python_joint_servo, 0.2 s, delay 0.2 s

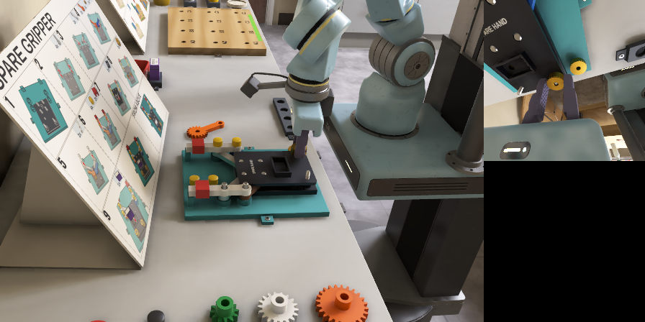R joints -13 28 44 111 -41 60 -117, 370 328 903, 0 0 -100, -15 -99 0, 25. Torso joints 416. Camera 583 1030 1337, -14 -82 -55, -99 12 7
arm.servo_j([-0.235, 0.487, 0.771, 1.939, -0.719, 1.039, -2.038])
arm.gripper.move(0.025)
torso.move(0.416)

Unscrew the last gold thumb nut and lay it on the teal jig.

arm.servo_j([-0.198, 0.509, 0.821, 1.933, -0.761, 1.057, -2.258])
arm.gripper.move(0.015)
